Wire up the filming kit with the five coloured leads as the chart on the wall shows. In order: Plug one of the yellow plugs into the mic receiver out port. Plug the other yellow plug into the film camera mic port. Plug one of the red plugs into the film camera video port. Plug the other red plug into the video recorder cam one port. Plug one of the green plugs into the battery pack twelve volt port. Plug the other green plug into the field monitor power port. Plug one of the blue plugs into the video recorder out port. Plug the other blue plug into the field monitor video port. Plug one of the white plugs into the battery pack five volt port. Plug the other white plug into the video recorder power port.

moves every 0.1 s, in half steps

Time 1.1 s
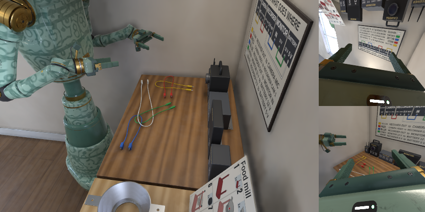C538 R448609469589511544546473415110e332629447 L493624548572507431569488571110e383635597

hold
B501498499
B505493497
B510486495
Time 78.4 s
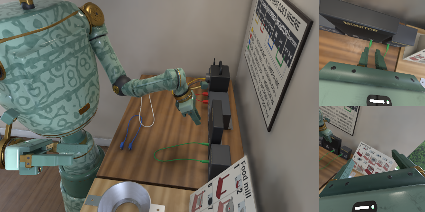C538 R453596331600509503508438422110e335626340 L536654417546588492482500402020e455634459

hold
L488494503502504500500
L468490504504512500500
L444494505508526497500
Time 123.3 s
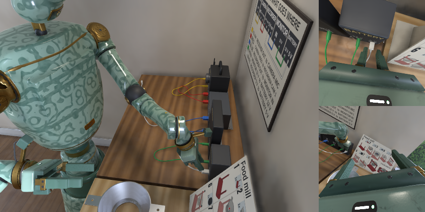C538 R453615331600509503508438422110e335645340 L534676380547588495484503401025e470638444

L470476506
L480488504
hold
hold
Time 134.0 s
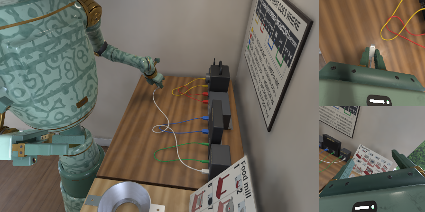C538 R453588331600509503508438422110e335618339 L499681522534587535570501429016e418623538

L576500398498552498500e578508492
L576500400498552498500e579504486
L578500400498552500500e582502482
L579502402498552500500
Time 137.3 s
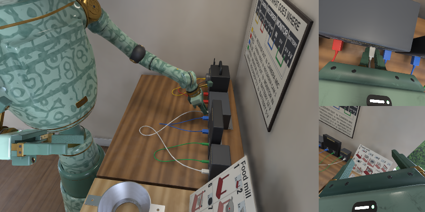C538 R452588332600509503508438422110e335618339 L556687470548587492482501402016e470621511

hold
hold
L506498499
L500498500
L498498498
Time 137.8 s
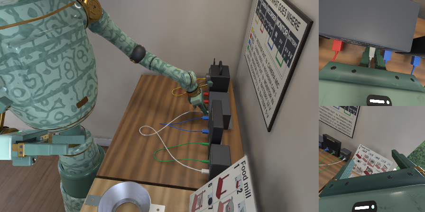C538 R453588331600509503508438422110e335618339 L556687470549587492482501402016e469621512

L496498499
hold
hold
L498498498498500500510
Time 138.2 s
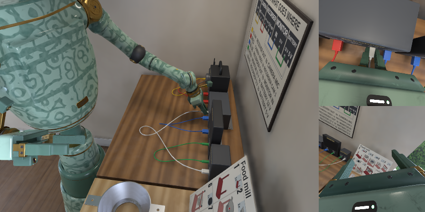C538 R453588331600509503508438422110e335618339 L556687470549587491482501402021e469621512

L498498498498500500509
L496492502500500500500
L492484503
L486474504
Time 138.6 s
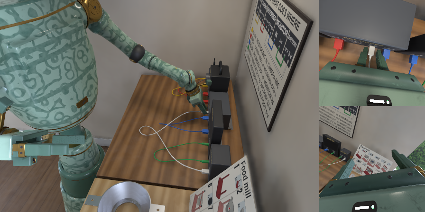C538 R453588331600509503508438422110e335618339 L554685470549587491482500402025e468621513

L480464504
L470458506
L465458506e487492538
L465468506
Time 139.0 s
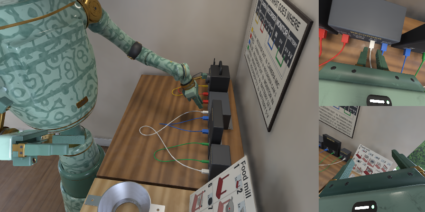C538 R453588331600509503508438422110e335618339 L548676471550586491482500402025e465620521

L470478504
L482488502
L494496501
hold
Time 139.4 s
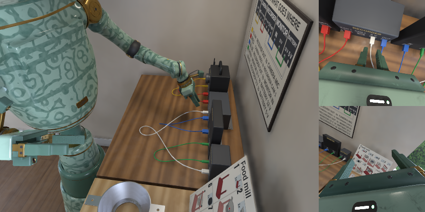C538 R453588331600509503508438422110e335618339 L545674472549587491482500402025e463620524

hold
L484480502
L466460506500500502500
L445446511503500506500
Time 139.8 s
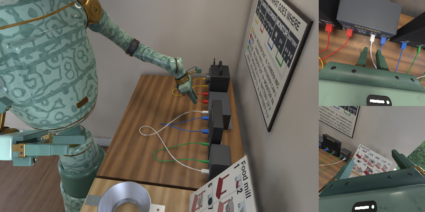C538 R453588331600509503508438422110e335618339 L540668473548587491482500402025e462619527

L429440513501500508500
L427444513501500508500
L433454512501500510500
L449468508501500508500
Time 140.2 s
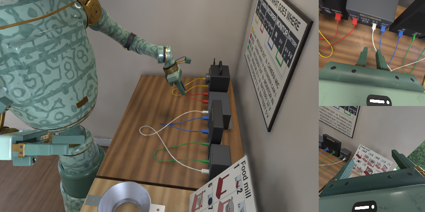C538 R453588331600509503508438422110e335618339 L525657475543590492482500402025e458614537

L467480506501500506500
L484490502
L494496501
hold
hold
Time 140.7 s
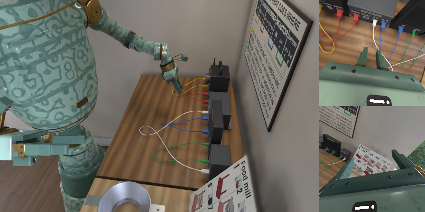C538 R453588331600509503508438422110e335618339 L522655476542591492482500402025e457613539

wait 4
L498498500
hold
hold
hold
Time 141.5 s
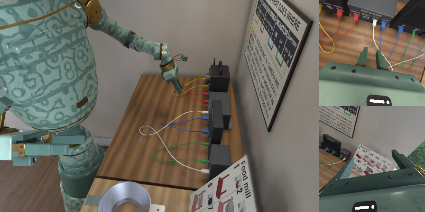C538 R453588331600509503508438422110e335618339 L522655476542591492482499402025e457612539

hold
hold
hold
hold
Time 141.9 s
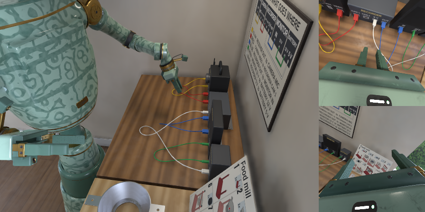C538 R453588331600509503508438422110e335618339 L522655476542591492482500402025e457612539

done
